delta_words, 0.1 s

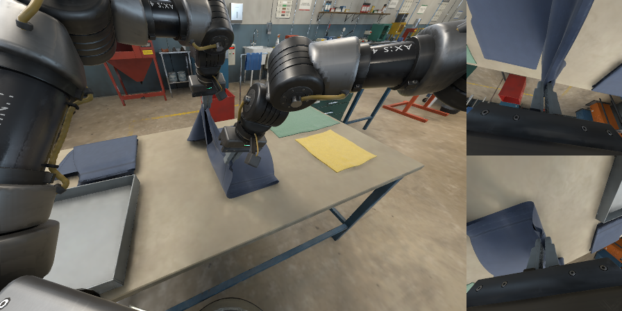R -11 312 353, -37 90 24, -90 -27 -35, 6. L -101 234 582, -18 87 45, -93 0 -36, 5. Base. Head 12 40. Camera 1293, 0 64 77, 100 0 0

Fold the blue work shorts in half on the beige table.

R right 16 down 1 away 6 tipleft 1 open 1 L right 25 away 10 tipaway 1 open 1 B500500500 E501500
